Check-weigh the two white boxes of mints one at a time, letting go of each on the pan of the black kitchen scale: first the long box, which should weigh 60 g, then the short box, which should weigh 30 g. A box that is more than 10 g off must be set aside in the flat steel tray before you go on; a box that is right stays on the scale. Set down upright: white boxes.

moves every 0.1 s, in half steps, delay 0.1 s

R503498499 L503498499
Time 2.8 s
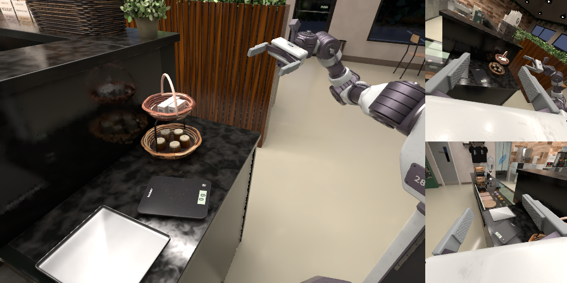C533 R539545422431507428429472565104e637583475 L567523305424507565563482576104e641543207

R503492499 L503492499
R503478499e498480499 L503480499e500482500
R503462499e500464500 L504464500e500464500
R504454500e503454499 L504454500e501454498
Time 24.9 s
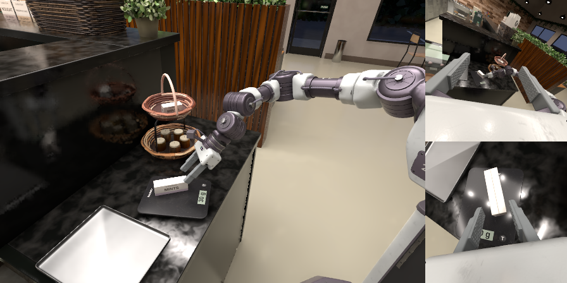C533 R480635398436574481473500596051e568574458 L567514305424507565563482576104e641534207

hold
R499498502
hold
R500498500
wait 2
R494512498
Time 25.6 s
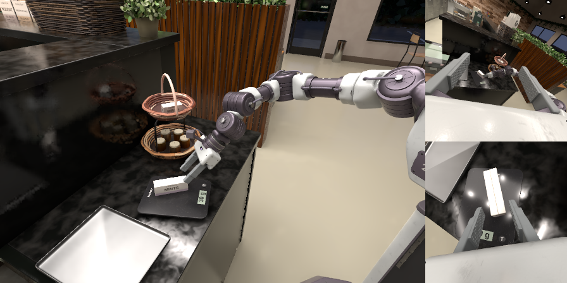C533 R479635398436574481473500596051e568575457 L567514305424507565563482576104e641534207

R484526496
R479542494
R479544494
R485538494
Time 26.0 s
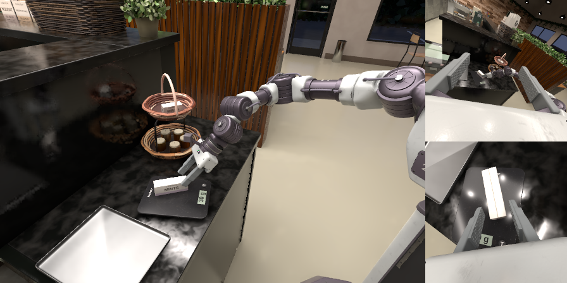C533 R476641398436574481472501596051e566579455 L567514305424507565563482576104e641534207

R491526497 L504498500
R497512497
hold
hold
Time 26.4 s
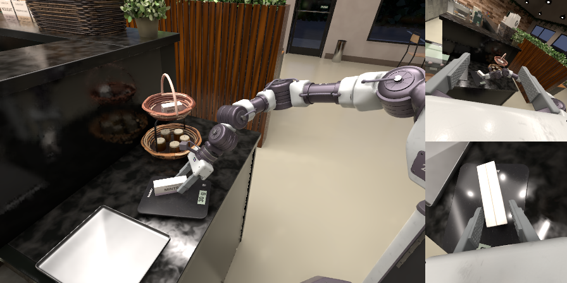C533 R474646397436574481472501596051e566581453 L567514305424507565563482576104e641534207

hold
R502498501502500501481
hold
hold
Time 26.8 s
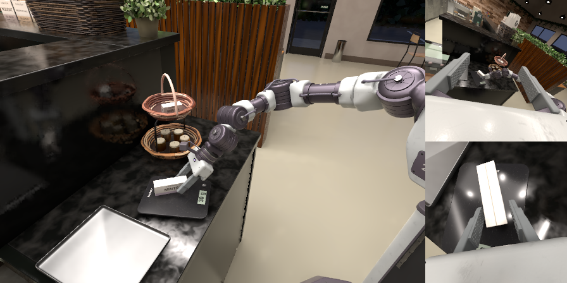C533 R474646397436574482473500596045e566581453 L567514305424507565563482576104e641534207

hold
hold
R503498499500500500497
hold
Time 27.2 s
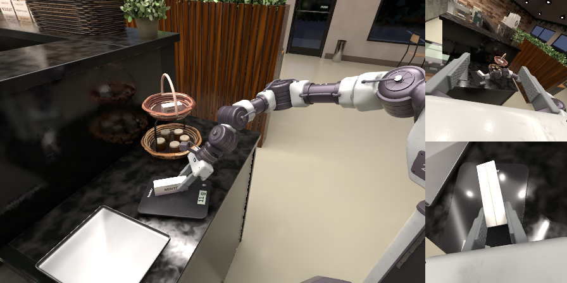C533 R474646397436574482472500596033e566581453 L567514305424507565563482576104e641534207

hold
R501494498
R501474496
R498452489
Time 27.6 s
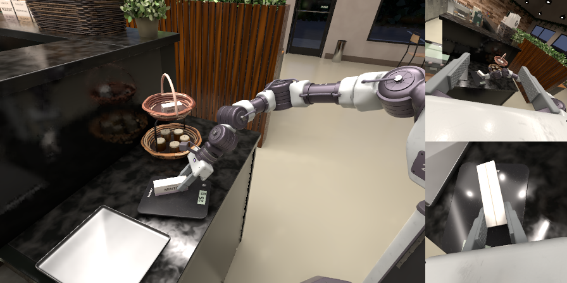C533 R474645397436574482472500596032e565581453 L567514305424507565563482576104e641534207

R487440461499496502500
R474446426500492500500
R466466398500490500500
R460484385500490500500
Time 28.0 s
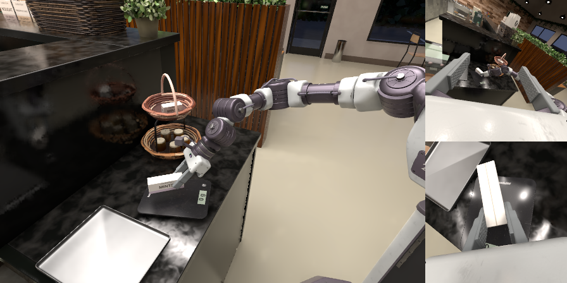C533 R469635386436574479469500595032e558581445 L568514306424507565563482576104e641534207

R459498380500488500500
R459498382500488500500
R461496381500488500500
R462498384500488500500
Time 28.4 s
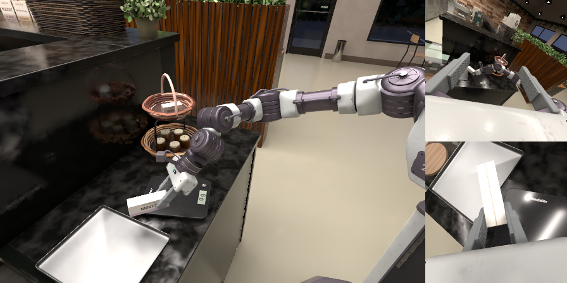C533 R461635363439575474461500592032e547584427 L567514305424507565563482576104e641534207

R464512391499490502500
R469530405499492502500
R482552440499494502500
R491562473
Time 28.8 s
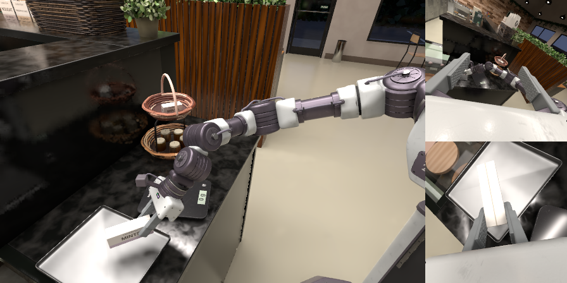C533 R455640344440574470456500590032e542586411 L567514305424507565563482576104e641534207

R500558500
R502540505
R502518505
hold
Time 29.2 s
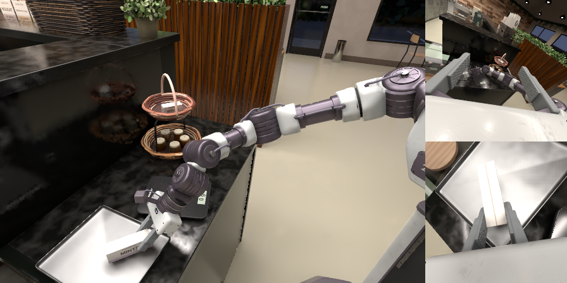C533 R454649344440574470455500590032e543589409 L567514305424507565563482576104e642534207

hold
hold
hold
R504498501500500500512
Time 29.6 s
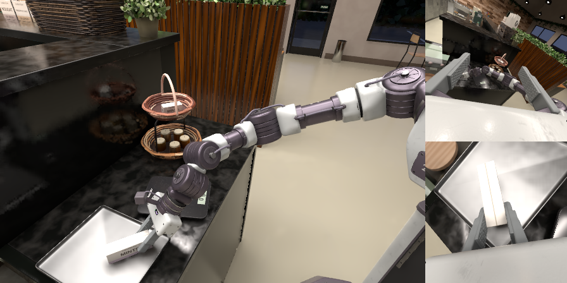C533 R454649344440574470455500590032e543589409 L567514305424507565563482576104e641534207

hold
hold
hold
R504486501
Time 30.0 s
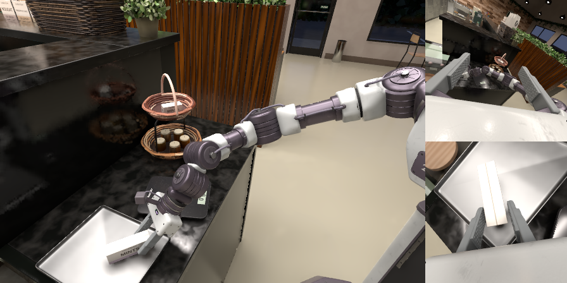C533 R454649344440574470455500590044e543589409 L567514305424507565563482575104e641534207

R507464505
R510434512
R518410526
R525404548
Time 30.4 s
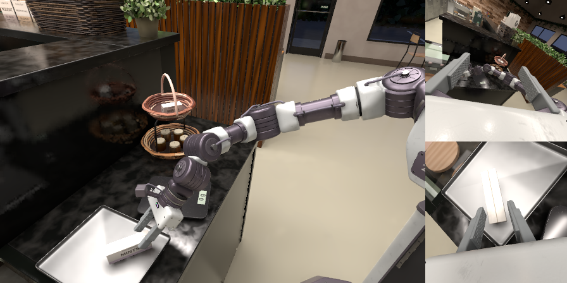C533 R456639346440574470455500590044e543585413 L567514305424507565563482575104e641534207

R532416574501500498500
R535432594
R537442606501500496500
R538450610
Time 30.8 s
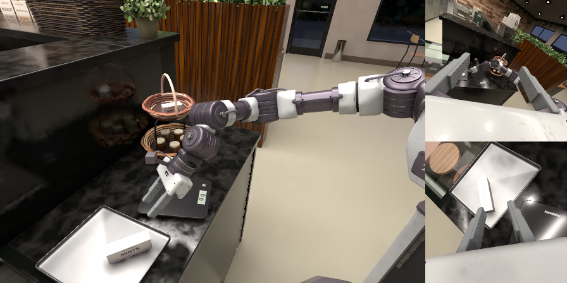C533 R462625362440574470456500590044e546579428 L567514305424507565563482575104e641534207

R538450610
R539452608501500498500
R537450608501500496500
R539450608
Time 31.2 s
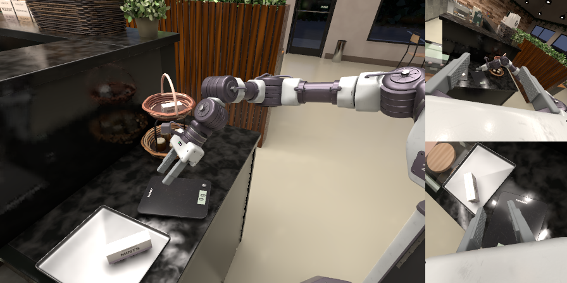C533 R469616382441575471456500590044e554572444 L567514305424507565563482575104e641534207

R537450608
R537452608501500498500
R534450609
R534452609501500498500
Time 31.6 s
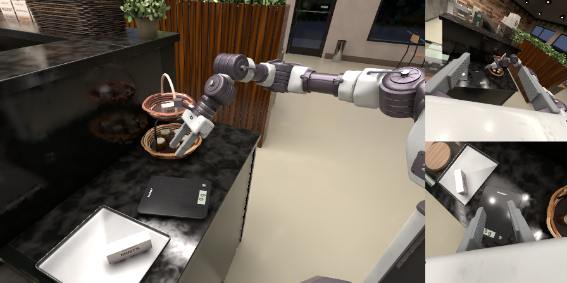C533 R475607403442576471456500590044e565564457 L567514305424507565563482575104e641534207

R532452608501500498500
R529452611501500496500
R525452612
R518456611
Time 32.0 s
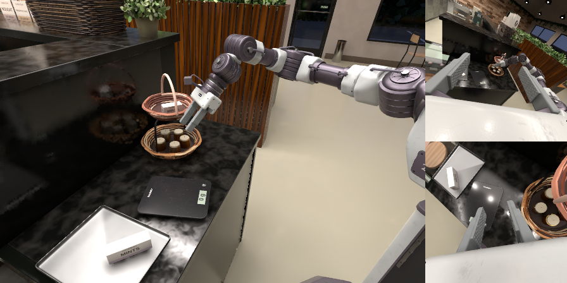C533 R480598424443577472456500590044e575556466 L567514306424507565563482575104e641534207

R511460613503500499500
R494464613
R471474611
R459490598501500498500e440490461 Le498502499
